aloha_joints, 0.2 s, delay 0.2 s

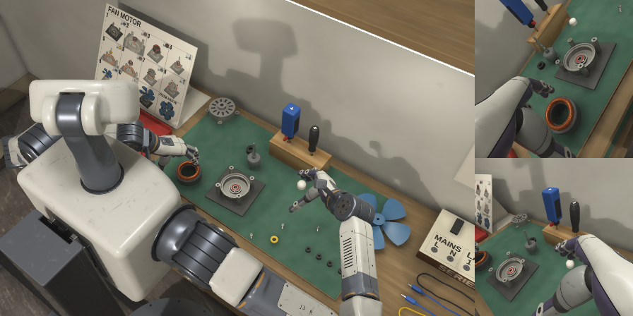R joints 16 65 -29 112 101 -44 11, 456 -201 983, -24 66 -71, 94 34 0, 96, tips 15 -12 123, 21 106 124, 4 106 125, -13 107 122, -28 104 102. L joints 0 49 -31 139 25 -70 26, 361 161 903, 0 0 -100, -87 49 0, 96, tips 15 12 123, 23 -106 124, 7 -106 125, -10 -40 66, -21 -39 60. Torso joints 766. Base. Camera -198 -523 2085, 47 38 -80, 60 -80 -2
[-0.003, 0.862, -0.550, 2.430, 0.444, -1.218, 0.461, 1.00, 0.015, 0.012, 0.123, 0.023, -0.106, 0.124, 0.007, -0.106, 0.125, -0.010, -0.040, 0.066, -0.021, -0.039, 0.060, 0.277, 1.140, -0.506, 1.957, 1.767, -0.770, 0.197, 1.00, 0.015, -0.012, 0.123, 0.021, 0.106, 0.124, 0.004, 0.106, 0.125, -0.013, 0.107, 0.122, -0.028, 0.104, 0.102, 0.766, 0.000, 0.000, 0.000]

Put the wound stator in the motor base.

[0.049, 0.804, -0.587, 2.291, 0.446, -1.156, 0.402, 1.00, 0.016, 0.012, 0.123, 0.024, -0.106, 0.124, 0.007, -0.106, 0.125, -0.010, -0.040, 0.067, -0.021, -0.039, 0.060, 0.277, 1.140, -0.506, 1.957, 1.767, -0.770, 0.197, 1.00, 0.015, -0.012, 0.123, 0.021, 0.106, 0.124, 0.004, 0.106, 0.125, -0.013, 0.107, 0.122, -0.028, 0.104, 0.102, 0.766, 0.000, 0.000, 0.000]
